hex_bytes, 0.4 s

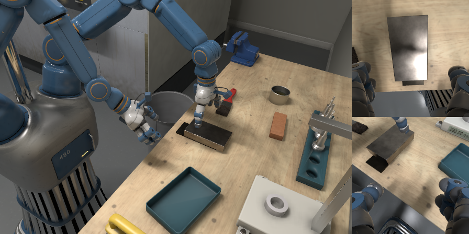R -39 593 665, 74 67 4, 5 1 -100, 80, tips 0 -52 116, 15 51 117, -15 51 117. L 145 589 754, 12 99 -7, -49 0 -87, 112, tips 0 68 116, 15 -67 118, -15 -67 118. Camera 1613, 4 64 77, 100 -6 0

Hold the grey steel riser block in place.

75A6C68878B36838A54DD80080080080080080080080080080680B806800800800060800800800800800800800800800
